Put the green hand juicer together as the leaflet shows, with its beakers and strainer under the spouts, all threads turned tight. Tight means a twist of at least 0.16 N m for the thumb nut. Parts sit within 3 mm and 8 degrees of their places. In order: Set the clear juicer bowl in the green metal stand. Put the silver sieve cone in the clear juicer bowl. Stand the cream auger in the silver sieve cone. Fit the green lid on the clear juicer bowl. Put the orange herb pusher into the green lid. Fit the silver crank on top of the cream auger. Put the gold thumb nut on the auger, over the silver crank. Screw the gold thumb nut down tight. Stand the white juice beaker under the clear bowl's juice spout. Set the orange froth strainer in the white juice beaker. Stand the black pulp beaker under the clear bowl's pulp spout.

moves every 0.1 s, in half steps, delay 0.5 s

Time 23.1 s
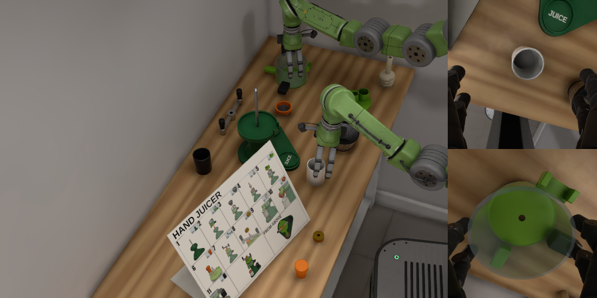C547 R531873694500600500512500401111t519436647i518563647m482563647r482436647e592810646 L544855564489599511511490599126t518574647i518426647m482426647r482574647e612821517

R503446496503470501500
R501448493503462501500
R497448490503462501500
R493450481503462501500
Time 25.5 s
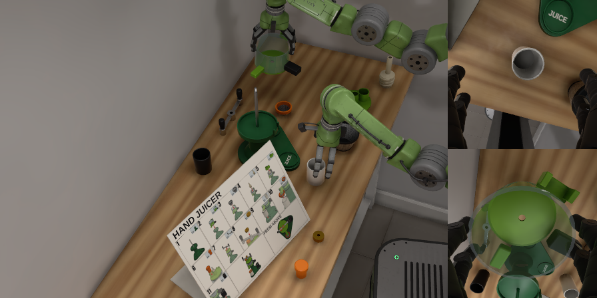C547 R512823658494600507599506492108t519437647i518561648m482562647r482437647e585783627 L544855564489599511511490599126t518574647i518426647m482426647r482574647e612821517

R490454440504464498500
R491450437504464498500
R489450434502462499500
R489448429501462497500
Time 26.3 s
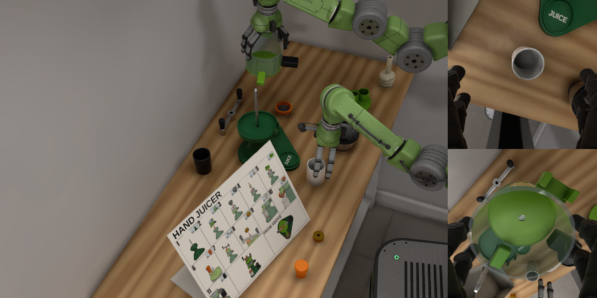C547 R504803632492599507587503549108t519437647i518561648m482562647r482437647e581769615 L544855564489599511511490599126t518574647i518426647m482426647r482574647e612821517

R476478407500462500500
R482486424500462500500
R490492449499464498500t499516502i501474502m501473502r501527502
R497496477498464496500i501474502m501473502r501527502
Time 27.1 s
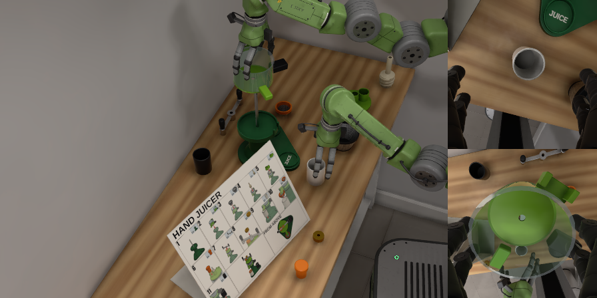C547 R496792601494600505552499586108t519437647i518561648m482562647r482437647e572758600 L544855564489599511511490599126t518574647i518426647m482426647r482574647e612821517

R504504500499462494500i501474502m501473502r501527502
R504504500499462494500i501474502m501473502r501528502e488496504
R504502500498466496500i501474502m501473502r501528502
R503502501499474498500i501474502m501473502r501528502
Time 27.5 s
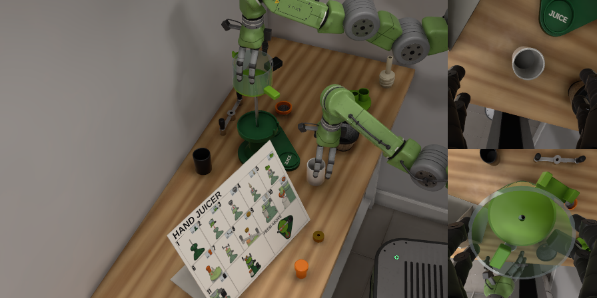C547 R495792600496600502526499596108t519437647i518561648m482562647r482437647e571756600 L544855564489599511511490599126t518574647i518426647m482426647r482574647e612820516

R504500500499484498500i501474502m501473502r501527502
Ri501474502m501473502r501528502
Ri501474502m501473502r501528502
R504498500500500500500i501474502m501473502r501528502
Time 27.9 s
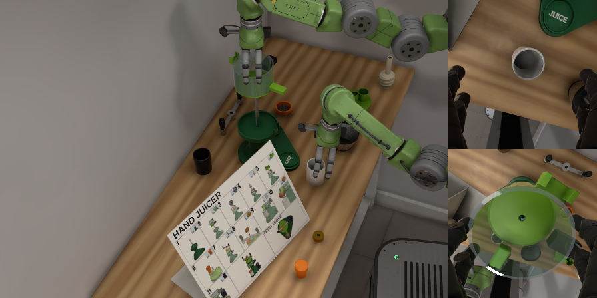C547 R495794600499600500497500600108t519437647i518561648m482562647r482437647e570755601 L544855564489599511511490599126t518574647i518426647m482426647r482574647e612820516

R504498500i501474502m501473502r501528502
Ri501474502m501473502r501528502
Ri501474502m501473502r501528502
Ri501474502m501473502r501528502
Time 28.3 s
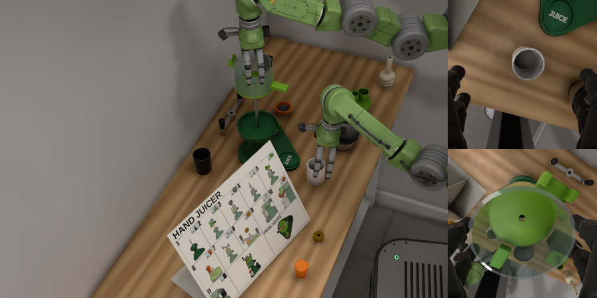C547 R495794600500600500492500600108t519437647i518561648m482562647r482437647e569755601 L544855564489599511511490599126t518574647i518426647m482426647r482574647e612820516

R507498501i501474502m501473502r501528502
R508498503i501474502m501473502r501528502
Ri501474502m501473502r501528502
Ri501474502m501473502r501528502
Ri501474502m501473502r501528502
Ri502474502m502473502r502528502
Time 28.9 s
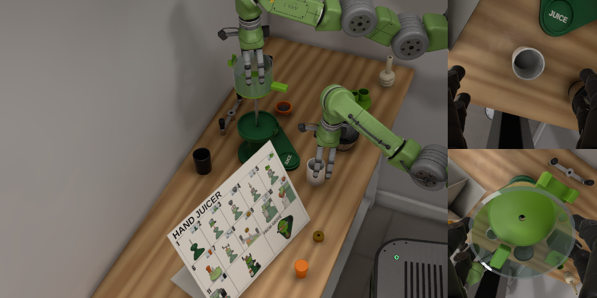C547 R495794600500600500492500600108t519437647i518561648m482562647r482437647e569755601 L544855564489599511511490599126t518574647i518426647m482426647r482574647e612820516

R506500499i502474502m502473502r502528502
R506504499500498500500i502475502m502473502r502528502
R508508498i502475502m502473502r502528502
R508508498500498500500i502474502m502473502r502528502
R506510499500498500500t499516502i502474502m502473502r502528502
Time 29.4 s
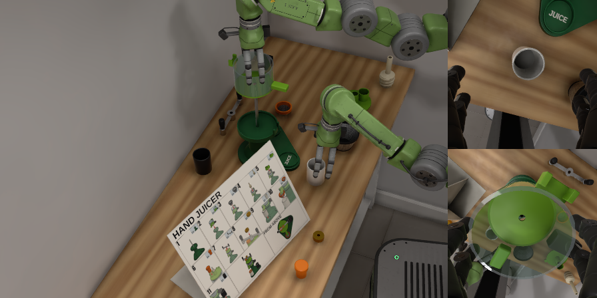C547 R496794601500600500492500600108t519437647i518561648m482562647r482437647e570755601 L544855564489599511511490599126t518574647i518426647m482426647r482574647e612820516

R504508498i502475502m502473502r502528502
R504508500i502475502m502473502r502528502
R504508500i502475502m502473502r502528502
R504506500i502475502m502473502r502528502
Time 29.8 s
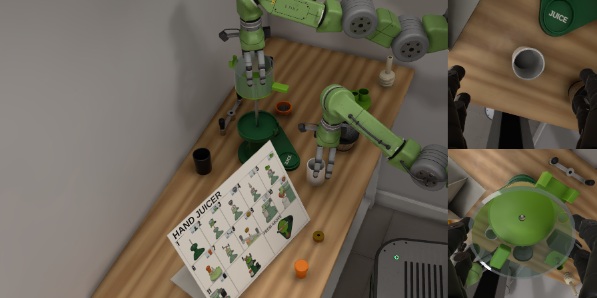C547 R496796600500600500491500600108t519437647i518561648m482562647r482437647e570756601 L544855564489599511511490599126t518574647i518426647m482426647r482574647e612820516

R504506500i502475502m502473502r502528502
R506508499i502475502m502473502r502528502
R506508499i502475502m502473502r502528502
Ri502475502m502473502r502528502
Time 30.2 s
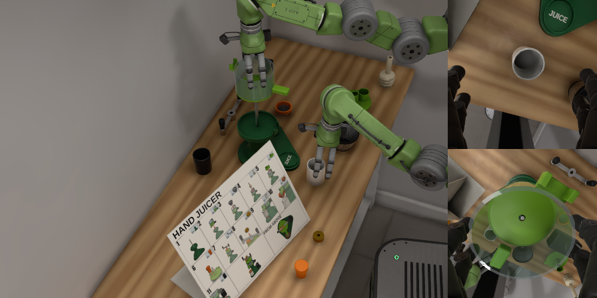C547 R496798600500600500490500600109t519437647i518561648m482562647r482437647e570759601 L544855564489599511511490599126t518574647i518426647m482426647r482574647e612820516

Ri502475502m502473502r502528502
R504498500i502475502m502473502r502528502
Ri502475502m502473502r502528502
R504500500i502475502m502473502r502528502
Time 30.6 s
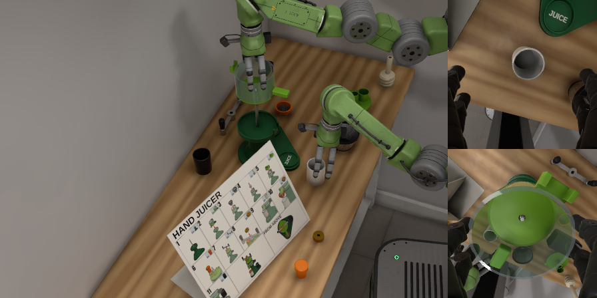C547 R496800600500600500490500600109t519437647i518561648m482562647r482437647e570761601 L544855564489599511511490599126t518574647i518426647m482426647r482574647e612820516

R504534500i502475502m502473502r502528502
R504578500i502475502m502473502r502528502
R504606500i502475502m502473502r502528502
R503608501i502475502m502473502r502528502
R504608498i502475502m502473502r502528502
R504604500i502475502m502473502r502528502e509570500
R506576499i502475502m502473502r502528502e509544500
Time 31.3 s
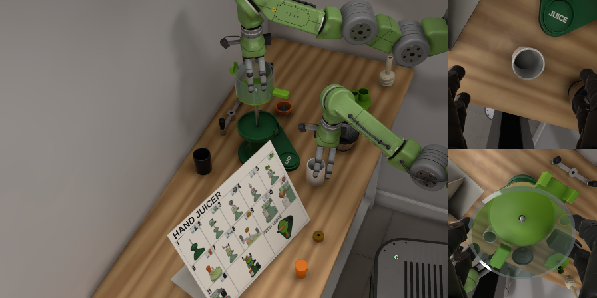C547 R496809600500600500490500600109t519437647i518561648m482562647r482437647e570768601 L545855564489599511511490599126t518574647i518426647m482426647r482574647e612820516

R504540500i502475502m502473502r502528502
R504516498i502475502m502473502r502528502
R504506498i502475502m502473502r502528502
Ri502475502m502473502r502528502
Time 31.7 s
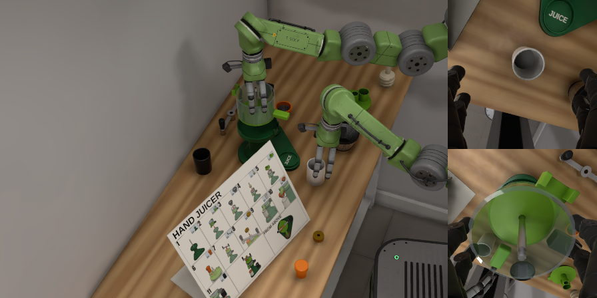C547 R496832600501600500490500600109t519437647i518561648m482562647r482437647e572786601 L544855564489599511511490599126t518574647i518426647m482426647r482574647e612820516

R503500501i502475502m502473502r502528502
Ri502475502m502473502r502528502
Ri502475502m502473502r502528502
R504500500t499514502i502478502m502477502r502524502
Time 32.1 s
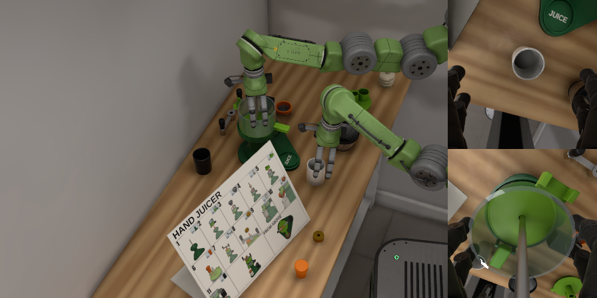C547 R496838600500600500490500600109t519437647i518561648m482562647r482437647e572789601 L544855564489599511511490599126t518574647i518426647m482426647r482574647e612820516

Rt499506501i501491501m501491501r501510501
R504500500500498500500t500499500i500501500m500501500r500499500
Rt500499500i500501500m500501500r500499500
R504500498500500500500t500498500i500501500m500501500r500498500
R502498499t500498500i500502500m500501500r500498500
R503494501t500495500i500504501m500504501r500496501
R504474500t500493500i500508500m500508500r500493500
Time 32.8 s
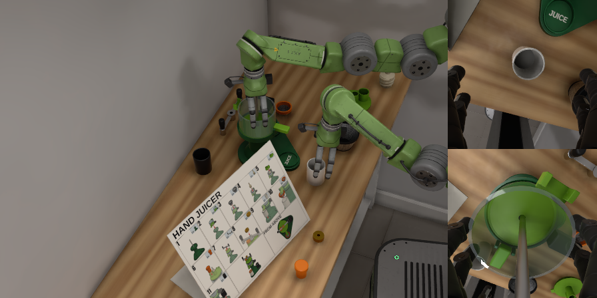C547 R496839600500600500490500599111t518436647i518563647m482563647r482436647e573790601 L544855564489599511511490599126t518574647i518426647m482426647r482574647e612820516

R504450500501502502500r500495500
R502448499505506509500i500504499
R504464498511514517500
R510476497512518523500
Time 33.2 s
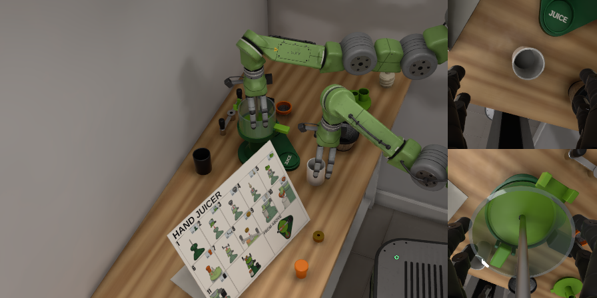C547 R496838600501600500490500599120t519431647i518567648m482568647r482431647e572789601 L544855564489599511511490599126t518574647i518426647m482426647r482574647e612820516

R515478499511518526500
R538482512510516524500
R566486525509516522500
R586492533508514521500
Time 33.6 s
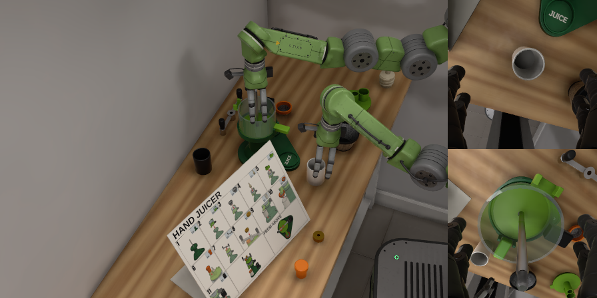C547 R496830600494600504495496600126t519427647i518572647m482573647r482427647e575788600 L544855564489599511511490599126t518574647i518426647m482426647r482574647e612820516

R593498538508512516500
R592502541506512513500
R590504542506512513500
R590508542506510513500
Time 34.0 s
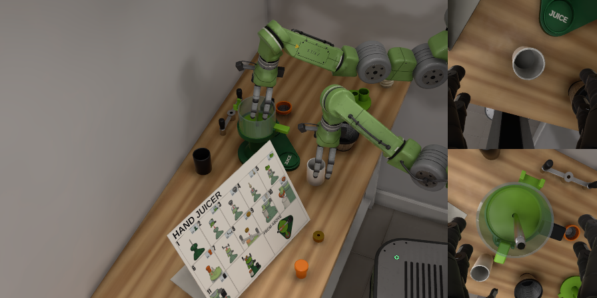C547 R503826603477596512509489599126t519427647i518573647m482573647r482427647e587799599 L544855564489599511511490599126t518574647i518426647m482426647r482574647e612820516

R590510542506510513500
R589510543506510513500
R589512543505512511500
R571510534505510509500
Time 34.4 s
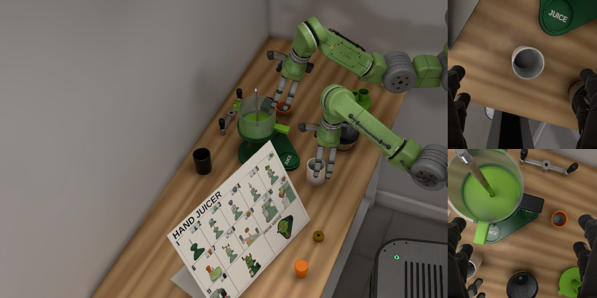C547 R522825611466592519519487597126t519427647i518573647m482573647r482427647e607811601 L545855564489599511511490599126t518574647i518426647m482426647r482574647e612820517

R547508521503506505500
R523506511
hold
hold
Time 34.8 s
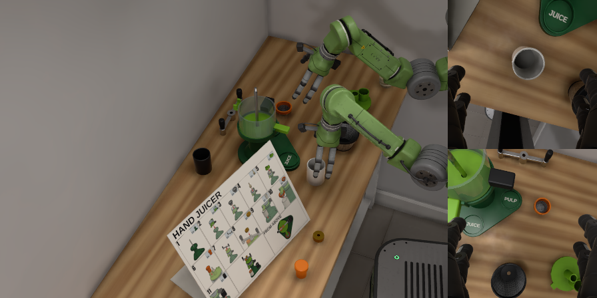C547 R542827621457586526529486595126t519427647i518573647m482573647r482427647e627821603 L545855564489599511511490599126t518574647i518426647m482426647r482574647e611820517

R502500499500500500500
R504498498
hold
B500504500
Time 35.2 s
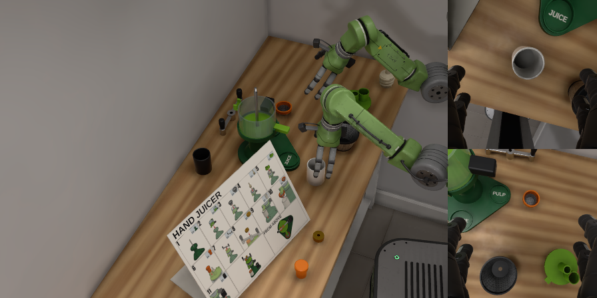C547 R546828624456586527530485594126t519427647i518573647m482573647r482427647e633824603 L544855564489599511511490599126t518574647i518426647m482426647r482574647e611820517

B500512500
B501523500
B502534500
B502544500
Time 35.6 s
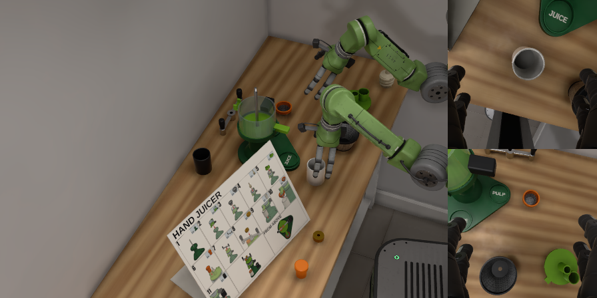C547 R546828624456586527530485594126t519427647i518573647m482573647r482427647e633824603 L544855564489599511511490599126t518574647i518426647m482426647r482574647e611820517

B501551500
B502557501
B502561501
B502563500
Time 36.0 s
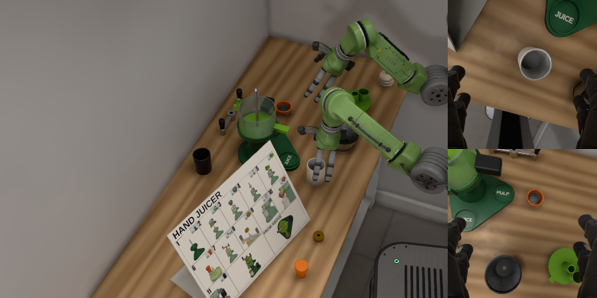C547 R545828617456586527530486594126t519427647i518573647m482573647r482427647e631824594 L543855557488599511511491599126t518574647i518426647m482426647r482574647e609820508

B502563500
B502562500
B502559501
B502554501
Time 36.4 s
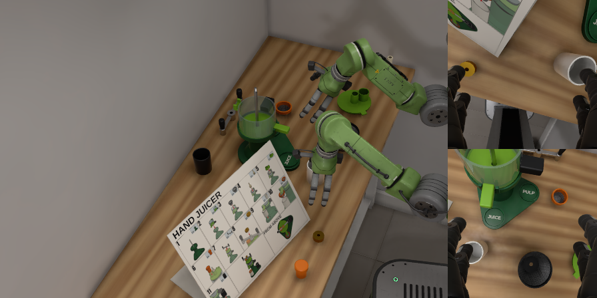C547 R539828592456586527530485594126t519427647i518573647m482573647r482427647e626824571 L537855533489599511510490599126t518574647i518426647m482426647r482574647e604820485

B502547500
B501538500
B501529500
B501519500
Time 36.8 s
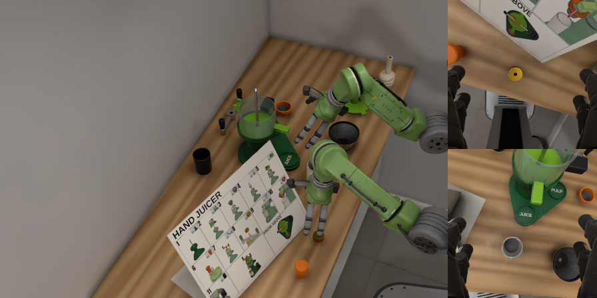C547 R533828566456586527530485594126t519427647i518573647m482573647r482427647e620824546 L531855507489599511510490599126t518574647i518426647m482426647r482574647e599820460

hold
hold
hold
hold
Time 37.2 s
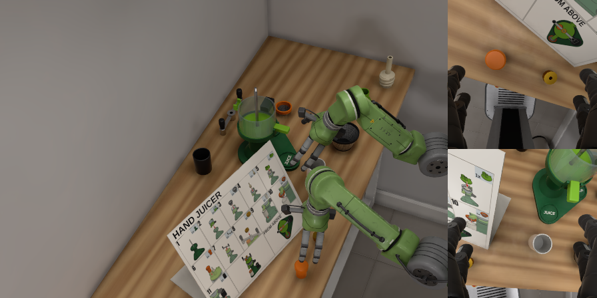C547 R529828548456586528530485594126t519427647i518573647m482573647r482427647e616824529 L527855488489599512510489599126t518574647i518426647m482426647r482574647e595820443

hold
hold
R505518533494506492500t500501500i500498500m500499500r500501500
R513540574486510485500t500504500i500495500m500496500r500504500
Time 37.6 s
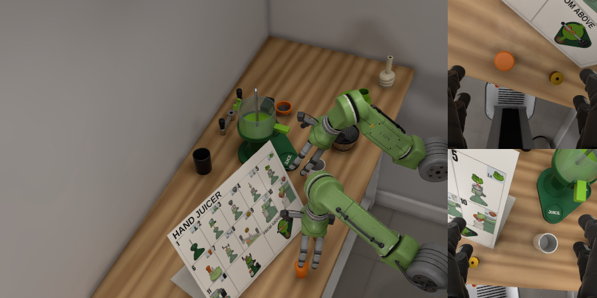C547 R529828548456586527530486594126t519427647i518573647m482573647r482427647e616824527 L527855489489599511510490599126t518574647i518426647m482426647r482574647e594820441

R517550597483512484500
R522548598483512484500i500499500m500498500r500501500
R528546596485514483500t500504501i500493502m500494502r500506502
R534542590487514484500t500500499i500500499m500499499r500501499
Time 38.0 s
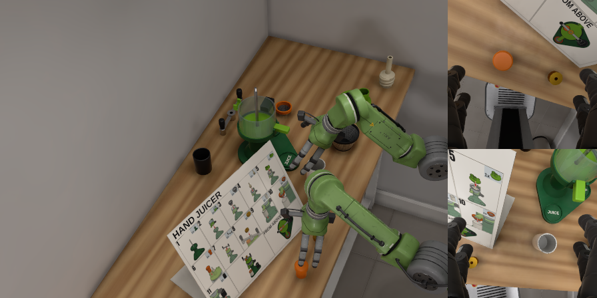C547 R529830550458587526531486594126t519427647i518572647m482573647r482428647e615823528 L527855488489599511510490599126t518574647i518426647m482426647r482574647e594820441

R545540585488514486500t500502500i500494501m500495501r500505501
R553538583489514487500t500509501i500485502m500485502r500514502
R560536580488512490500t500500499i500503499m500502499r500498499
R569532575490512489500t500497499
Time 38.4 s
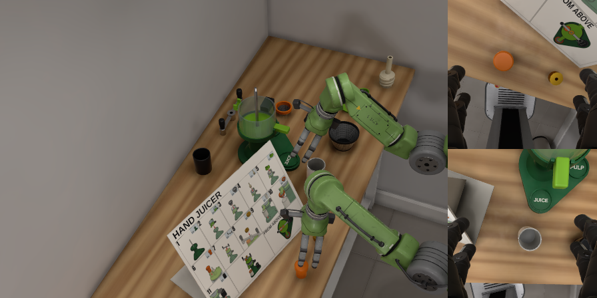C547 R534840571472594518538494592120t519432647i518567647m482568647r482432648e612822534 L527855489489599511510490599126t518574647i518426647m482426647r482574647e594820441

R576528567491512491500
R581526563494514492500
R584528552494516492500
R579532541493520490500m500501500
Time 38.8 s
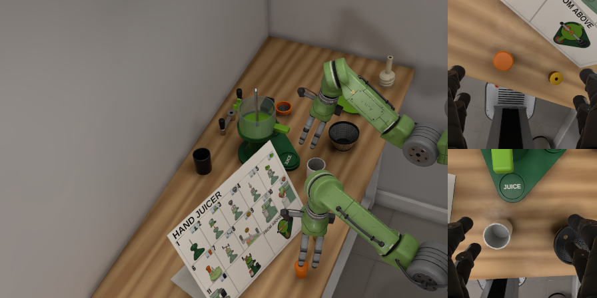C547 R544849589482598511547499588104t519438648i518558649m482558649r482441649e611821540 L527855488489599511510490599126t518574647i518426647m482426647r482574647e594820441

R552540523493526486500
R520542508492528484500e490500512
R502534499494522487500e487498509
R499522498498514492500e491502504
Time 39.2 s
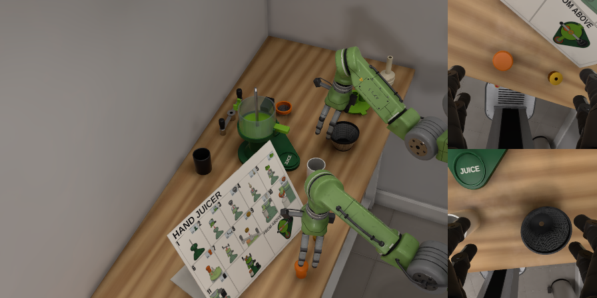C547 R563856603490599505557502582120t519432647i518568646m482567647r482433647e615821544 L527855489489599511510490599126t518574647i518426647m482426647r482574647e594820441

Re495504503
R501500497500502500500
hold
R503498496
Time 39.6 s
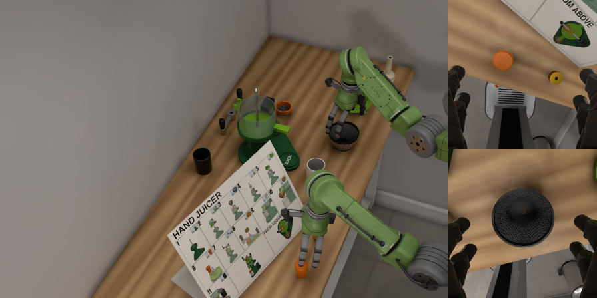C547 R568864605499600500569501572120t519432647i518568646m482568647r482433647e614821546 L527855489489599511510490599126t518574647i518426647m482426647r482574647e594820441

R501500497t500503500i500496500m500497500r500503500
R501518497t500506500i500494500m500495500r500505500e503504496
R501534497m500495500e504508494
R501540497t500503500i500495500m500495500r500504500e504512494
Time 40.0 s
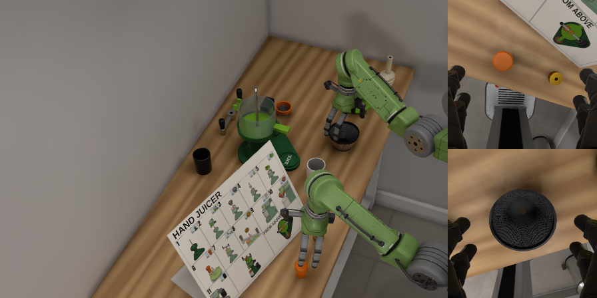C547 R568865605500600500572500570120t519432647i518568646m482568647r482433647e614822547 L527855489489599511510490599126t518574647i518426647m482426647r482574647e594820441

R502534499t500502500i500495500m500495500r500504500e503512496
R504522498i500494500m500495500r500504500
R503514496t500503500i500494500m500495500r500504500
Rt500503500i500494500m500495500r500505500
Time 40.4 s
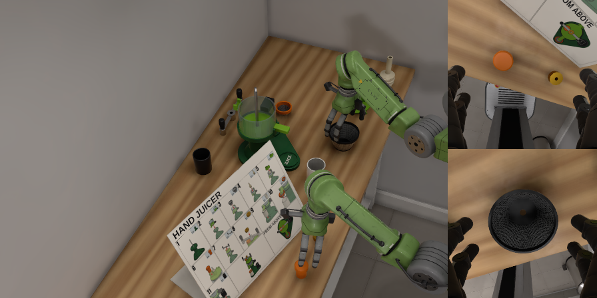C547 R568869605500600500572500570109t519437647i518562646m482563647r482437647e614822546 L527855489489599511510490599126t518574647i518426647m482426647r482574647e594820441

Rt500504500i500494500m500495500r500505500
Rt500504500i500494500m500495500r500505500
R502498499t500504500i500499500m500495500r500500499
Rt500504500m500495500r500499500
